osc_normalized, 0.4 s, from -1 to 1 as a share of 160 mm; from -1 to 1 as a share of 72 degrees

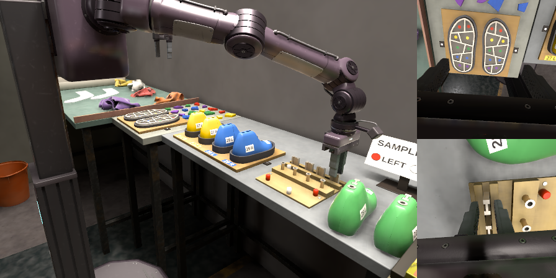R 555 -546 52, 0 0 -100, -100 -1 0, 23. L 482 357 329, 0 0 -100, 0 -100 0, 110. Base. Camera -178 -926 430, 55 76 -35, 81 -59 0

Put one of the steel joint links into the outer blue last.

[-0.002, 0.002, -0.004, 0.000, 0.000, 0.000, 1.00, 0.000, 0.000, 0.000, 0.000, 0.000, 0.000, -1.00, 0.000, 0.000, 0.000]
